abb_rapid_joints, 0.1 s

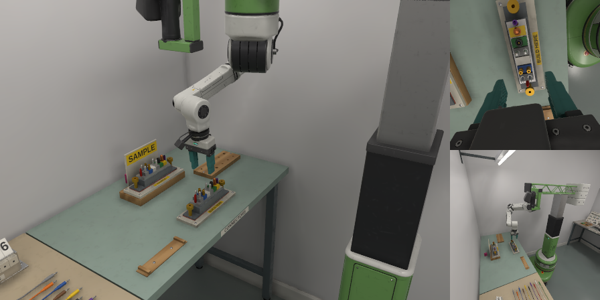R joints 69 80 -128 135 -126 78 -14, 536 -46 978, 0 -10 -99, -100 2 0, 60. Torso joints 608. Base. Camera -170 939 1614, 48 -77 -43, -85 -53 -1
MoveAbsJ [68.7,80.4,-127.6,134.6,-126.2,77.7,-13.6], vmax, fine, tool0;
g_MoveTo 59.8;
Set_torso [608.4];
Set_base [0.0,0.0,0.0];

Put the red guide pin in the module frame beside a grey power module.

MoveAbsJ [78.0,88.3,-129.0,134.7,-122.5,68.7,-23.8], vmax, fine, tool0;
Set_torso [607.4];
Set_base [0.1,0.0,0.0];
